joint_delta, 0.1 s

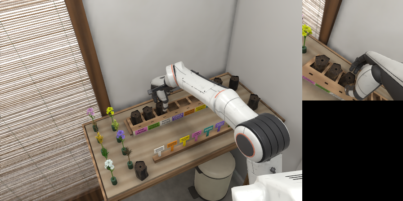R joints -7 15 90 -14 44 -8, 724 94 99, -1 0 -100, 100 7 -1, 55, tips 21 29 177, 34 104 178, 9 105 178, -14 58 92, -31 56 83. Torso joints 341. Base. Camera -80 356 918, 70 -19 -68, -33 -94 -8

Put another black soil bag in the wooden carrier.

R542506478535521429507t500495500i500505500m500504500r500499502l501500501 B500500500
